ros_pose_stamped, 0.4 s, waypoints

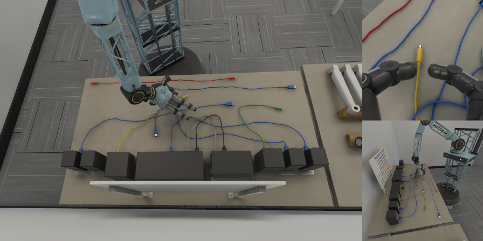R 515 -182 53, 6 67 -74, 100 2 10, 15, tips 0 -21 158, 30 123 158, 0 18 161, -30 125 157. Base. Camera 992 -383 976, -36 14 -92, 53 85 -7
pose: {position: {x: 0.5155, y: -0.1825, z: 0.0529}, orientation: {x: -0.641, y: -0.678, z: -0.282, w: 0.223}}
gripper: {position: 0.0154}
thumb: {thumb_x: 0.0000, thumb_y: -0.0208, thumb_z: 0.1582}
index: {index_x: 0.0303, index_y: 0.1235, index_z: 0.1582}
middle: {middle_x: 0.0000, middle_y: 0.0179, middle_z: 0.1607}
ring: {ring_x: -0.0303, ring_y: 0.1246, ring_z: 0.1570}
base: {forward: 0.0000, left: 0.0000, turn_left: 0.000}

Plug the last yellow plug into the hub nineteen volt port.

pose: {position: {x: 0.5142, y: -0.1599, z: 0.0071}, orientation: {x: -0.655, y: -0.663, z: -0.286, w: 0.225}}
gripper: {position: 0.0157}
thumb: {thumb_x: 0.0000, thumb_y: -0.0213, thumb_z: 0.1582}
index: {index_x: 0.0303, index_y: 0.1249, index_z: 0.1572}
middle: {middle_x: 0.0000, middle_y: 0.0178, middle_z: 0.1607}
ring: {ring_x: -0.0303, ring_y: 0.1245, ring_z: 0.1570}
